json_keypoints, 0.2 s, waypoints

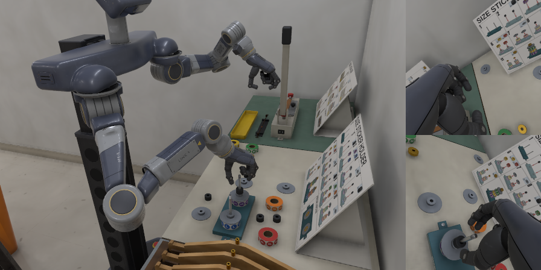R 437 -49 111, 0 1 -100, 73 69 1, 43, tips 15 17 124, 24 76 125, 6 76 125, -10 41 63, -22 40 57. L 452 259 310, 0 0 -100, -99 -11 0, 23, tips 17 -20 107, 16 -74 108, 6 -44 74, -10 -40 66, -22 -39 60. Base. Camera 637 -874 697, -32 83 -45, 94 34 -5
{"right": {"points": [436.4, -49.7, 231.3, 413.6, -70.5, 111.1, 459.8, -27.0, 111.5], "thumb": [15.0, 17.3, 124.4], "index": [24.2, 75.7, 125.3], "middle": [5.8, 75.9, 125.3], "ring": [-10.1, 40.9, 63.1], "little": [-22.0, 40.3, 56.6]}, "left": {"points": [452.6, 258.9, 430.3, 430.9, 256.9, 310.4, 473.9, 261.7, 310.3], "thumb": [16.8, -20.5, 106.8], "index": [16.3, -73.8, 108.1], "middle": [6.0, -43.7, 74.0], "ring": [-10.2, -40.0, 66.1], "little": [-21.7, -38.6, 59.8]}, "base": [0.0, 0.0, 0.000]}

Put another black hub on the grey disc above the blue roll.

{"right": {"points": [437.9, -50.6, 264.8, 414.7, -71.6, 144.6, 461.3, -27.8, 144.9], "thumb": [15.1, 17.4, 124.5], "index": [24.2, 75.8, 125.3], "middle": [6.7, 76.2, 125.3], "ring": [-10.1, 40.8, 64.4], "little": [-21.9, 40.5, 57.4]}, "left": {"points": [452.6, 259.1, 430.3, 430.8, 257.1, 310.4, 473.9, 261.9, 310.3], "thumb": [16.4, -20.0, 106.7], "index": [16.3, -73.9, 108.1], "middle": [6.3, -43.7, 74.2], "ring": [-10.2, -40.3, 65.9], "little": [-21.2, -39.0, 59.4]}, "base": [-0.2, 0.2, 0.000]}
